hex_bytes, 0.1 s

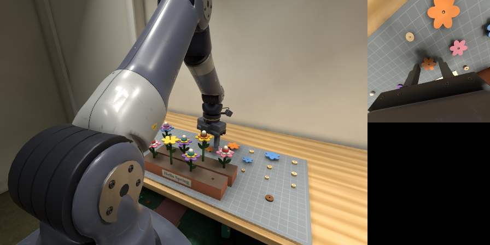R 104 391 653, -1 100 0, 70 0 -72, 48. Base. Camera 421, -1 39 92, 100 1 0

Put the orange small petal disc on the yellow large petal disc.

800800800800800800BA2800800800
